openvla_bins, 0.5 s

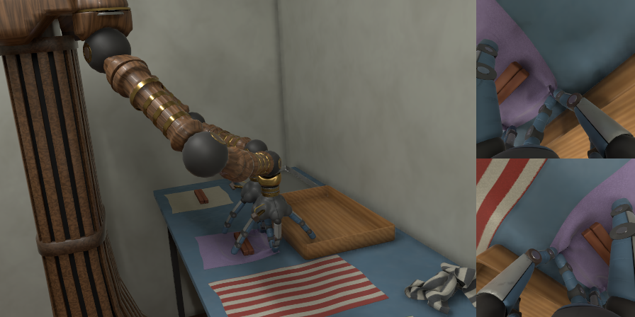R 118 286 1603, 8 96 26, -25 -23 94, 0, tips 0 -9 181, 134 0 167, 0 10 181, -136 0 166. L 84 246 1760, 8 96 26, -25 -24 94, 0, tips 0 7 182, 135 0 166, 0 -11 181, -133 0 168. Base. Camera 725, -8 -96 -26

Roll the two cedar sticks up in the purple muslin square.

120 111 122 128 128 128 1 128 128 128 120 128 132 128 128 128 139 128 134 121 112 122 128 128 128 0 128 128 128 118 128 133 128 128 128 133 128 131 128 128 128
